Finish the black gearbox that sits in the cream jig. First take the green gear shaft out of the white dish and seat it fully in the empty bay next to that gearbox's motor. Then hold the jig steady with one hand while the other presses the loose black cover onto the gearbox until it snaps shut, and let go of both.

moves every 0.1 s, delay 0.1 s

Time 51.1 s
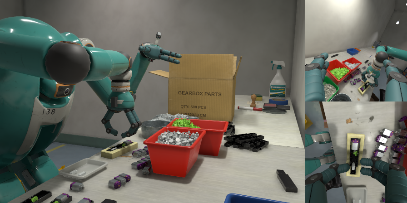C509 R474563484500600500590500457020t500479630i512516631m488516631e454503413 L507498538521507402406474478126t500575645i512426647m488426647e456557607

Rt500503498i500496498m500496498
Rt500504500i500496500m500496500
Ri500496501m500496501
Rt500504501i500496501m500496501
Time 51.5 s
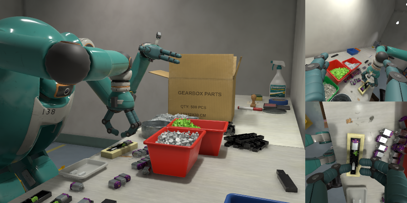C509 R474563484500600500590500457014t500483629i512514630m488514630e454503413 L507498538521507402406474478126t500575645i512426647m488426647e456557607

Rt500504500i500495500m500495500
Rt500504500i500495500m500495500
Rt500504500i500495500m500495500
Rt500504500i500495500m500495500
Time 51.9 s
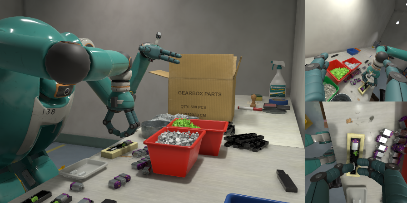C509 R474563484500600500590500457004t500487629i512509631m488509631e454503413 L507498538521507402406474478126t500575645i512426647m488426647e456557607

Rt500504500m500497500
Rt500504500i500498500
Rt500500499
Rt500500499i500499499m500498499
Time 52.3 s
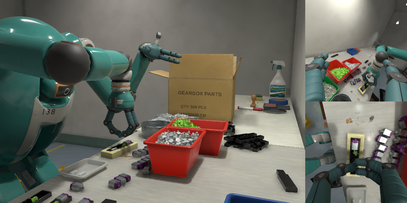C509 R474563484500600500590500457000t500492630i512504631m488504631e454503413 L507498538521507402406474478126t500575645i512426647m488426647e456557607

Rt500500499
hold
R500500500500501500500i500499500
R500501501500508500500i500501500m500501500
R500502502500515500500t500498500i500504500m500504500
R500503502500518500500t500497501i500506501m500506501
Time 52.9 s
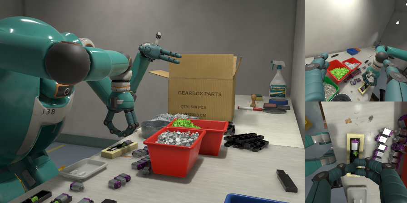C509 R474564484500600500588500453000t500492629i512504630m488503630e454504413 L507498538521507402406474478126t500575645i512426647m488426647e456557607

R500503502500518500500
R500504502500518500500m500504500
R501504502500518500500m500502500
R501503502500518500500i500501500
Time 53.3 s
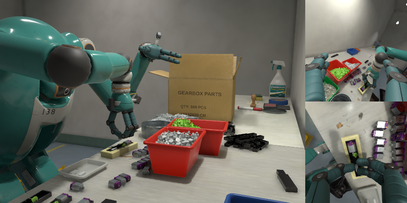C509 R474565485500600500572500431002t500489630i512509631m488509631e454506414 L507498538521507402406474478126t500575645i512426647m488426647e456557607

R501503502500518500500
R500503502500518500500
R500503502500518500500
R500504502500517500500
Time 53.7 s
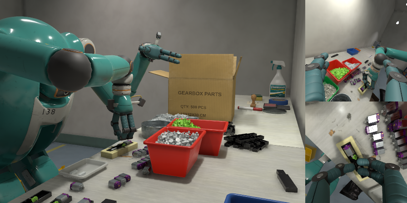C509 R475566486500600500551500414003t500489630i512510631m488510631e454508415 L507498538521507402406474478126t500575645i512426647m488426647e456557607

R500505502500514500500
R500506501500508500500
R500506501
hold
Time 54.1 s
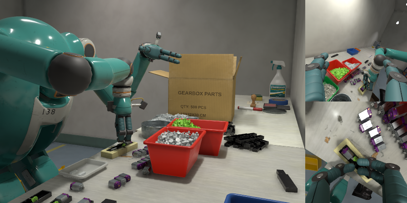C509 R475568487500600500532500405003t500489630i512510631m488510631e454510416 L507498538521507402406474478126t500575645i512426647m488426647e456557607

R500501500500500500500
hold
hold
R500502500
R501503500
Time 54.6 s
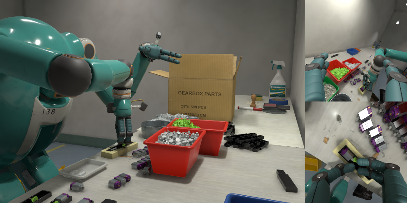C509 R475569487500600500532500405003t500489630i512510631m488510631e454510416 L507498538521507402406474478126t500575645i512426647m488426647e456557607

R501504500
R500503500
R500502500
R501501500
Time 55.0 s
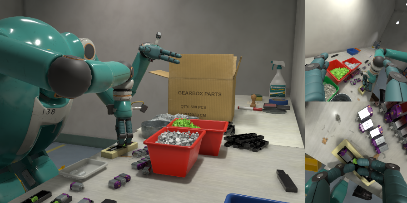C509 R475571487500600500532500405003t500489630i512510631m488510631e454511416 L507498538521507402406474478126t500575645i512426647m488426647e456557607

R502501499
hold
hold
Rt500504500i500495500m500496500
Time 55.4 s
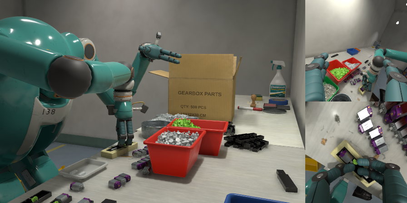C509 R476571487500600500532500405003t500489630i512510631m488510631e454511416 L507498538521507402406474478126t500575645i512426647m488426647e456557607

Rt500505500m500495500
Rt500505500i500495500m500495500
Rt500502499i500499499m500498499
Rt500502498i500498498m500499499
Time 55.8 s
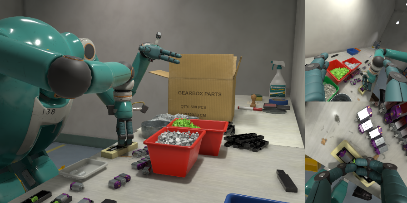C509 R476571487500600500532500405000t500493630i512506631m488506631e454511416 L507498538521507402406474478126t500575645i512426647m488426647e456557607

Rt500503498i500496498m500498499
hold
hold
R501499500502500504500
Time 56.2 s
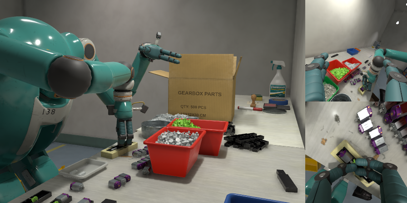C509 R476571487500600500532500405000t500493630i512506631m488504630e454511416 L507498538521507402406474478126t500575645i512426647m488426647e456557607

R501499500505500508500
R501499499507500510500
R501500499507500511500
R502500499507500511500
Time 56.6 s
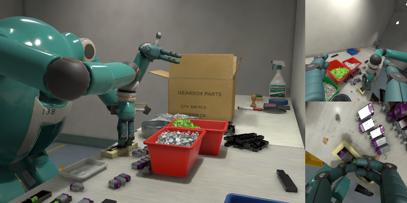C509 R476571487490599506531509406000t500493630i512506631m488504630e453512414 L507498538521507402406474478126t500575645i512426647m488426647e456557607

R501500499506500510500
hold
R500500500501500502500
hold
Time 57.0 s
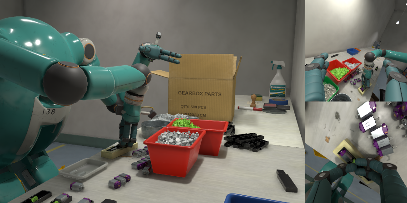C509 R476571486477596515530521407000t500493630i512506631m488504630e452515414 L507498538521507402406474478126t500575645i512426647m488426647e456557607

hold
R499500501500499499500
R498500501499498499500
R498500501499498499500
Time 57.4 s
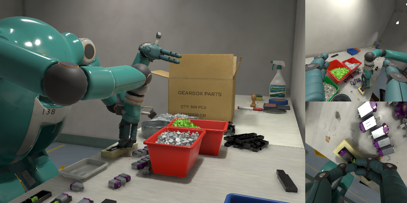C509 R476571487477596515530521407000t500493630i512506631m488504630e452515414 L507498538521507402406474478126t500575645i512426647m488426647e456557607

R498500501499499498500
hold
hold
hold
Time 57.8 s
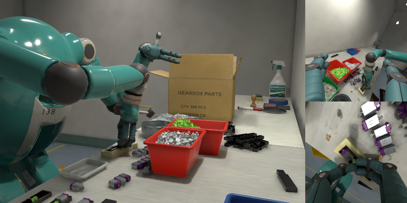C509 R475571487479597513532519407000t500493630i512506632m488504630e452514414 L507498538521507402406474478126t500575645i512426647m488426647e456557607

R500500500497500496500
R499500501494500492500
R499500501493500490500
R499501501494500491500
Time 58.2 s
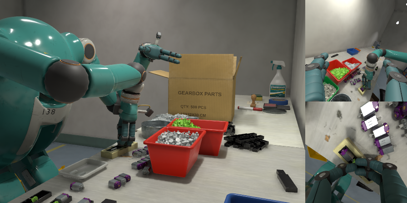C509 R475571487485598509533513407000t500493630i512506632m488504630e453513415 L507498538521507402406474478126t500575645i512426647m488426647e456557607

R500501500496500493500
R500501500497500496500
R499501500498500498500
hold
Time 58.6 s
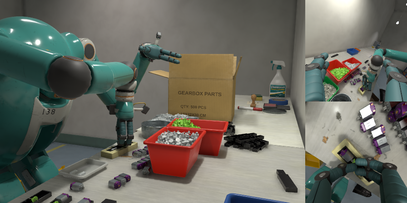C509 R475571487494600502534504406000t500493630i512506632m488504630e454511416 L507498538521507402406474478126t500575645i512426647m488426647e456557607

R500500500
hold
hold
R500499500503499503500
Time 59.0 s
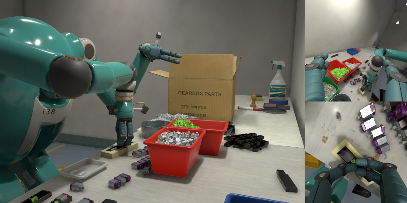C509 R475571487496600501534502406000t500493630i512506632m488504630e454511416 L507498538521507402406474478126t500575645i512426647m488426647e456557607

R500499500505499505500
R500500500503500504500
hold
R500500501499500498500
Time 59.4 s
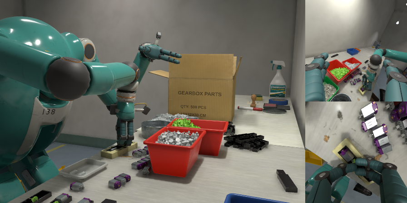C509 R475571487491599505534508406000t500493630i512506632m488504630e453512415 L507498538521507402406474478126t500575645i512426647m488426647e456557607

R500501500498500496500
R500501500497500496500
hold
R500500500499500499500
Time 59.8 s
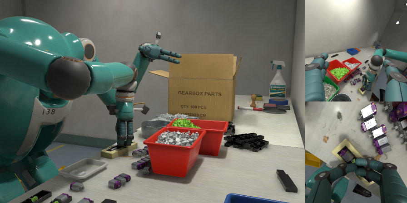C509 R475571487495600503534504406000t500493630i512506632m488504630e453512416 L507498538521507402406474478126t500575645i512426647m488426647e456557607

hold
hold
Rt500502499i500497498
Rt500501500i500499499
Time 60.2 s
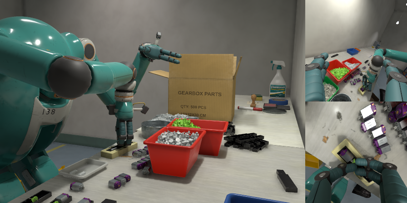C509 R475571487496600502534503406000t500493630i512506632m488504630e454511416 L507498538521507402406474478126t500575645i512426647m488426647e456557607

Rt500499500i500501500m500501500
Rt500498500i500502500m500503500
Rt500496500i500504500m500504500
Rt500493500i500508500m500509501
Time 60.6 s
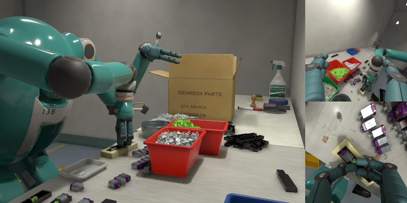C509 R475571487495600502534503406000t500492630i512507632m488505630e454511416 L507498538521507402406474478126t500575645i512426647m488426647e456557607

Ri500506499m500508500
Rm500506500
Rt500498499
hold
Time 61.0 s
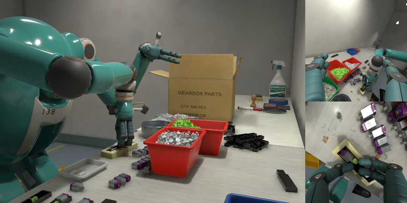C509 R475571487495600502534503406010t500486630i512514631m488513630e454511416 L507498538521507402406474478126t500575645i512426647m488426647e456557607

R500499500
R500498500
R500496500
R499493500
R497491499
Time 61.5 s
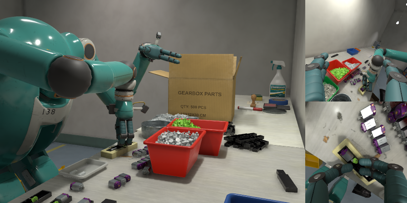C509 R475570487495600502534503406012t500485629i512514631m488514630e454511416 L507498538521507402406474478126t500575645i512426647m488426647e456557607

R492492497
R486492496
R483493494
R482494494
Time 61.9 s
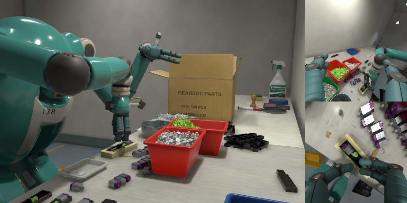C509 R471567486496600502534503406012t500485629i512514631m488514630e453509414 L507498538521507402406474478126t500575645i512426647m488426647e456557607

R483495494
R487496495e497495493
R493498498
hold
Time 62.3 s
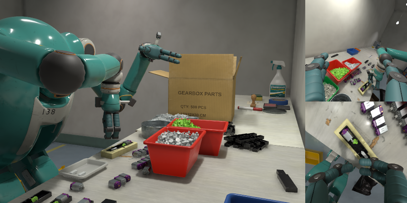C509 R464564484496600502534503406012t500485629i512514631m488514630e451508410 L507498538521507402406474478126t500575645i512426647m488426647e456557607

hold
R500500500
R501500500t500504500i500496500m500496500
R506502502500500499500t500502500i500499500m500499500
R512503504499500498500t500502499i500498499
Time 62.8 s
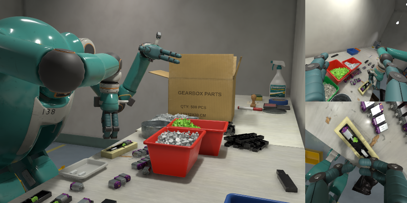C509 R464564484496600502534503406009t500486629i512513631m488513630e451508410 L507498538521507402406474478126t500575645i512426647m488426647e456557607

R517504506499501498500t500499500i500499500m500499500
R520505507499501498500t500501499i500498499
R518507506499501498500t500501500
R514507504499501498500t500502500i500498500m500498500
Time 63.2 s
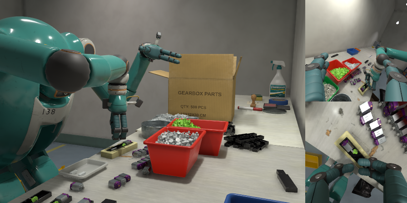C509 R472566486498600500533501406007t500487629i512511630m488512630e453508414 L507498538521507402406474478126t500575645i512426647m488426647e456557607

R508507502t500501500i500499500m500499500
R503507501t500501501i500499501m500499500
R501506501t500501500i500499500m500499500
R500505500t500499500i500501500m500500501
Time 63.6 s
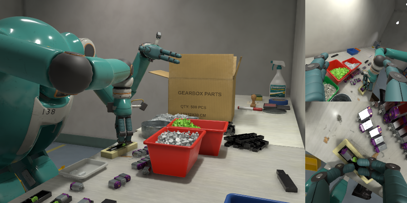C509 R475569487500600500533500405004t500489629i512510630m488510630e454509416 L507498538521507402406474478126t500575645i512426647m488426647e456557607

R500504500t500500501i500500501
hold
R500501500t500501500
R501501499
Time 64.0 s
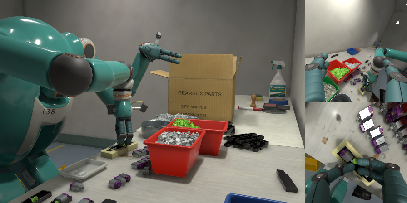C509 R475571487500600500533500405004t500489630i512510631m488511631e454510416 L507498538521507402406474478126t500575645i512426647m488426647e456557607

Ri500500499m500499499
hold
Rt500504500i500495499m500495499
Ri500495500m500495500
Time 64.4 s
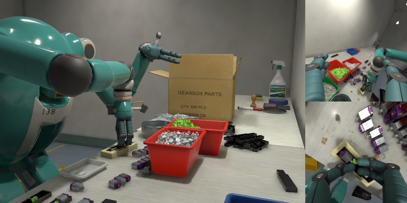C509 R475571487500600500533500405003t500489629i512510630m488510630e454510416 L507498538521507402406474478126t500575645i512426647m488426647e456557607

R500500500501500500500t500504500m500495500
R501500500503500504500t500500499i500499500m500499500
R501499499505500508500t500501499i500499499m500499499
R502499499506500510500
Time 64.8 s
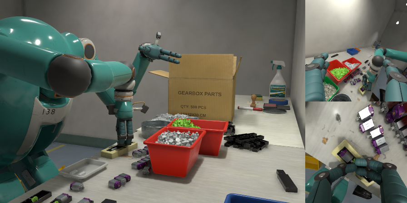C509 R475571487496600503533504406000t500493629i512505630m488505630e454510415 L507498538521507402406474478126t500575645i512426647m488426647e456557607

R502499500506500510500
R501500500506500510500t500501500
R501499499506500509500
R501500499504500505500
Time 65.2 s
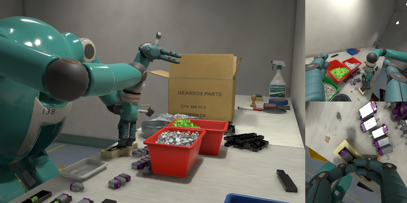C509 R476570487481598512531517407000t500494628i512505630m488505630e452513414 L507498538521507402406474478126t500575645i512426647m488426647e456557607

hold
hold
hold
R499498500498500497500t500501500i500499500m500499500
R499497500495500493500
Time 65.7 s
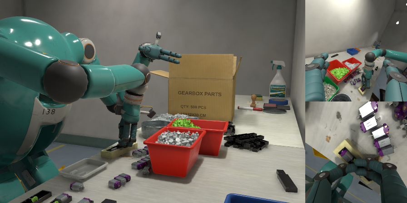C509 R476570487479597514531520407000t500494628i512505630m488505630e452514414 L507498538521507402406474478126t500575645i512426647m488426647e456557607

R498497501493500490500
R498498502493500489500
R498498502494500489500t500499500i500501500m500501500
R498499501494500491500t500497500i500503500m500503500
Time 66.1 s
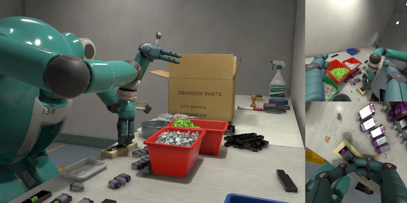C509 R475569487491599505532508406000t500494629i512505630m488505630e453510415 L507498538521507402406474478126t500575645i512426647m488426647e456557607

R499500500496500495500t500495501i500505501m500505501
hold
Ri500503500
Rm500501500
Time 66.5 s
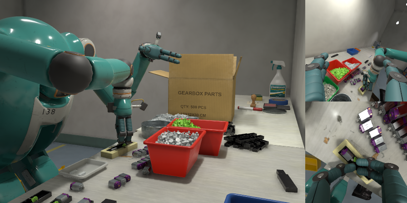C509 R475569487500600500533500406001t500490629i512509631m488509631e454509416 L507498538521507402406474478126t500575645i512426647m488426647e456557607

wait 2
R500502500
R500504500
R501504500
R501503500
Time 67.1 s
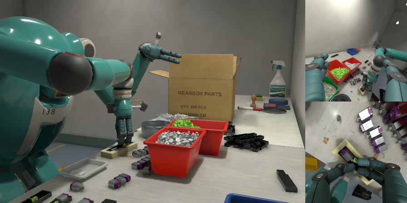C509 R475570487500600500533500406003t500489630i512510630m488510631e454509416 L507498538521507402406474478126t500575645i512426647m488426647e456557607

R500503500
R500502500
hold
hold
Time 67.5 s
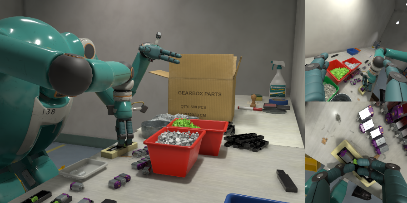C509 R475571487500600500533500406003t500489630i512510630m488510631e454510416 L507498538521507402406474478126t500575645i512426647m488426647e456557607

hold
R501500499t500504500i500496500m500496500
Rt500505500i500495500m500495500
Rt500505500m500495500
Rt500501499i500499499m500499499
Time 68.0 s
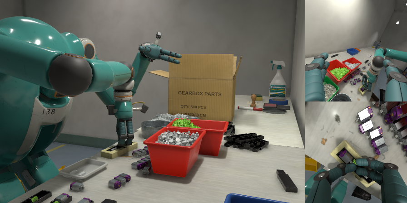C509 R476571487500600500533500406000t500493630i512507631m488506631e454510416 L507498538521507402406474478126t500575645i512426647m488426647e456557607

Rt500502498i500498499m500499499
hold
Rm500498499
R500499500501499500500
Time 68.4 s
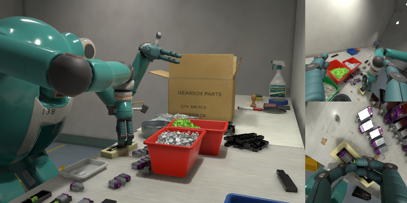C509 R476571487500600500533500406000t500493629i512507631m488505630e454510416 L507498538521507402406474478126t500575645i512426647m488426647e456557607

R500499500503499504500
R500499500505500508500
R501499499507500511500
R501499499507500512500
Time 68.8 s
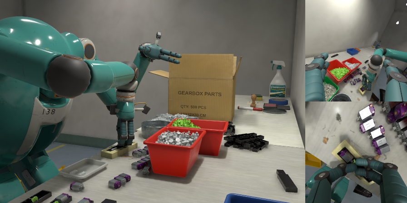C509 R475571487492600505533508406000t500493629i512507631m488504630e453511415 L507498538521507402406474478126t500575645i512426647m488426647e456557607

R501499499507500512500
R501499500507500511500
hold
R500500500501500502500
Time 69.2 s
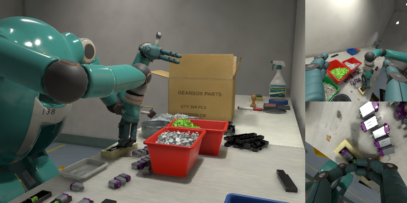C509 R476570487476596515531523408000t500493629i512507631m488504630e452513414 L507498538521507402406474478126t500575645i512426647m488426647e456557607

hold
hold
R499500501
R499500501501501499500
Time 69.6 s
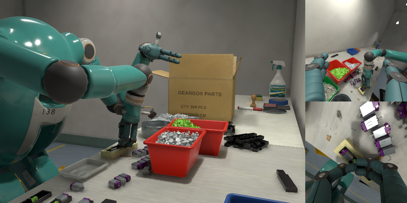C509 R475570487475596516531523408000t500493629i512507631m488504630e452514414 L507498538521507402406474478126t500575645i512426647m488426647e456557607

R499500501500501498500
R499501501499500498500
R499501501498500497500
R499501500497500496500
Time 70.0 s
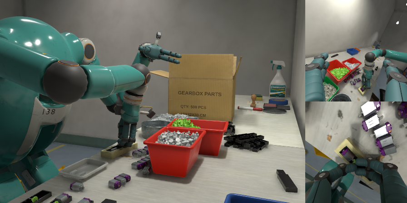C509 R475571487478596515531522407000t500493629i512507631m488504630e452514414 L507498538521507402406474478126t500575645i512426647m488426647e456557607

hold
R500500500
hold
hold
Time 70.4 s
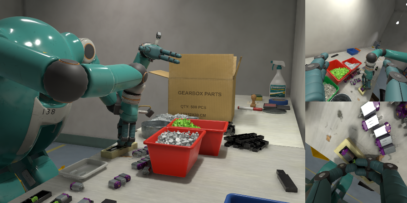C509 R475571487481597513531519407000t500493629i512507631m488504630e452513414 L507498538521507402406474478126t500575645i512426647m488426647e456557607

R500501500499500498500t500502499i500497498
R499501500498500497500
R499501500498500497500
R500501500498500497500
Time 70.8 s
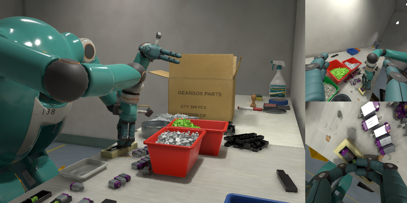C509 R475571487483598511532516407000t500493629i512507631m488504630e452513414 L507498538521507402406474478126t500575645i512426647m488426647e456557607

hold
R500500500499500499500
hold
hold
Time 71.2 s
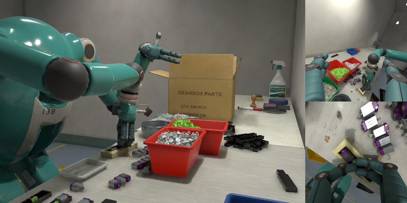C509 R475571487486599509532514406000t500493629i512507631m488504630e452512414 L507498538521507402406474478126t500575645i512426647m488426647e456557607

hold
R499500501
hold
Ri500498499
Rt500501500i500499500
